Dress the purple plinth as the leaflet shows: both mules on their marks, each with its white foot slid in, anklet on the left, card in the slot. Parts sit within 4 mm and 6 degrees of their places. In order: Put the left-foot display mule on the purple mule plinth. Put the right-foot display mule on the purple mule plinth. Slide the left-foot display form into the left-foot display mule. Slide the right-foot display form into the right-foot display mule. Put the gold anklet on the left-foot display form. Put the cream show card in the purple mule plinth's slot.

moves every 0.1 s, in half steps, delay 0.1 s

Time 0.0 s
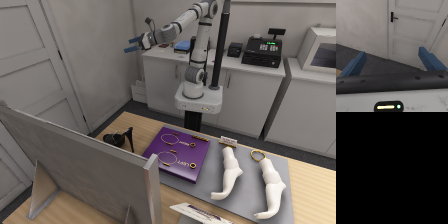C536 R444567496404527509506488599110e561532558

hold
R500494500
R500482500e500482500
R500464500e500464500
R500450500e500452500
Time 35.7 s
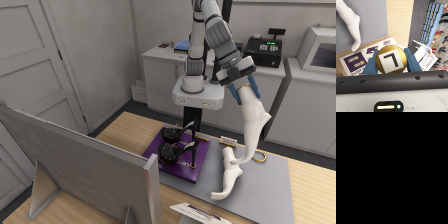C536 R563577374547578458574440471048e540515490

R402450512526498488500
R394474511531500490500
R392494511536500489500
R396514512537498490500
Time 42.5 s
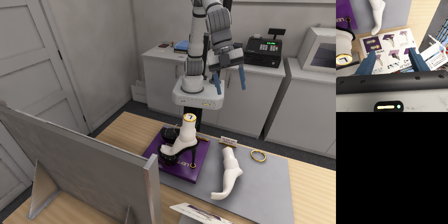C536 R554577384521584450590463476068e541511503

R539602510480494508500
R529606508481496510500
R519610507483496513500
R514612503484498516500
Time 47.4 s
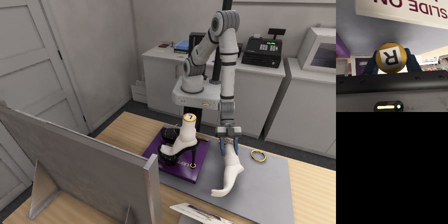C536 R567659385498566425600499496048e561536458

R486394533519504483500
R483396543522504480500
R483394547521504478500
R483394547520502479500
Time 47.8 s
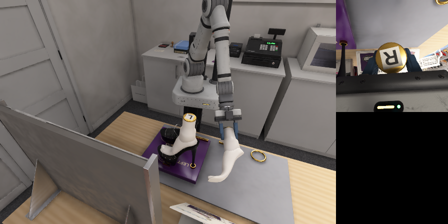C536 R565639392505575434599487492048e552520479

R484394545520502479500
R484394545520502479500
R484394545518500479500
R484394545517498481500
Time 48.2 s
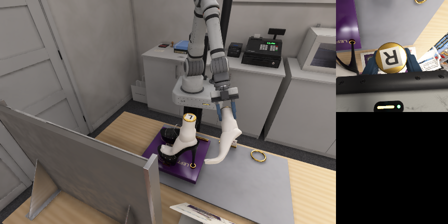C536 R562618402516582445596474488048e544511502

R484394545517498481500
R482394545519498483500
R480392544519496483500
R476394543519496483500
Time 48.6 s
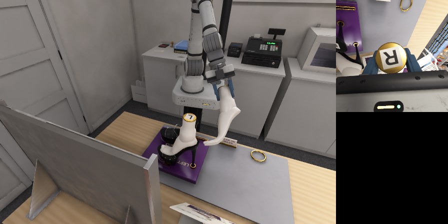C536 R559597411527585456592463486048e541509520

R471396541520496486500
R458400536522498486500
R442408533524502487500
R427428521526506486500
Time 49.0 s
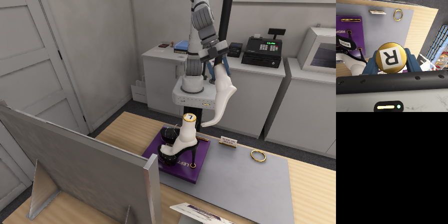C536 R552576420537587469588456482048e541509528

R418458509533508486500
R421486495535506485500
R428508487538504484500
R435518486536502483500
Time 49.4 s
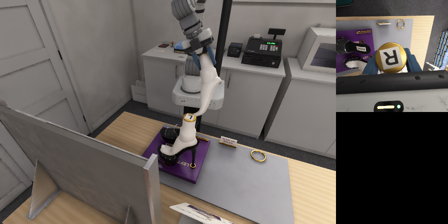C536 R537569422546588487582452468048e539509520

R440522485536500483500
R440522485534498480500
R441524486534498480500
R443524488533498480500
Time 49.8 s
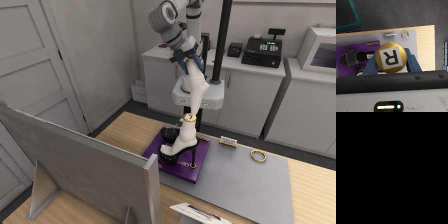C536 R525573419557582508576451456048e530512500

R450526491529498483500
R462528495522498486500
R473532499513498492500
R484524503
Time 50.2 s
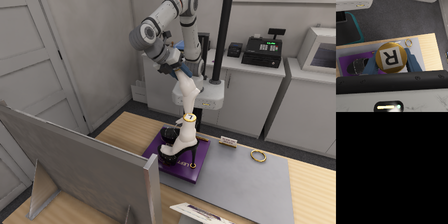C536 R516578418566572523571452448048e521518485

R493512502
R500502500500500500500
hold
hold
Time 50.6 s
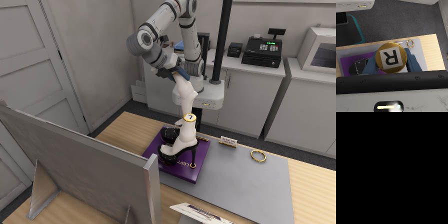C536 R514581418566571525571452448048e519520483

R494516506498500495500
R486536510496498492500
R474558514495498490500
R467568514496500492500
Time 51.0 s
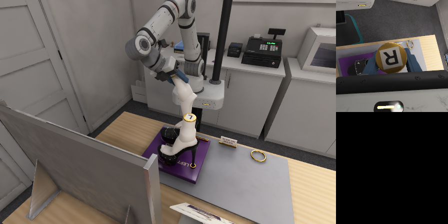C536 R513585419568569524569449449048e517520483

R471564511503500499500
R482552502507498509500
R506534489512496519500
R523520483514498526500
